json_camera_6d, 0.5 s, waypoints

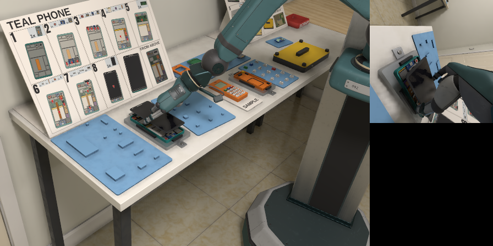R -82 -24 1161, -47 42 78, -68 39 -62, 49, tips 15 4 124, 15 91 126, 6 45 63. Base. Camera 1507, 7 -81 -58
{"arm": {"position": [-0.082, -0.024, 1.161], "rotation": [0.566, 0.819, -0.098, -0.677, 0.393, -0.623], "gripper": 0.049, "thumb": [0.015, 0.004, 0.124], "index": [0.015, 0.091, 0.126], "middle": [0.006, 0.045, 0.063]}, "base": [0.000, 0.000, 0.000]}

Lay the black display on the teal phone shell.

{"arm": {"position": [-0.082, -0.013, 1.161], "rotation": [0.565, 0.819, -0.099, -0.677, 0.392, -0.623], "gripper": 0.034, "thumb": [0.016, 0.023, 0.124], "index": [0.016, 0.074, 0.127], "middle": [0.006, 0.044, 0.064]}, "base": [0.000, 0.000, 0.000]}
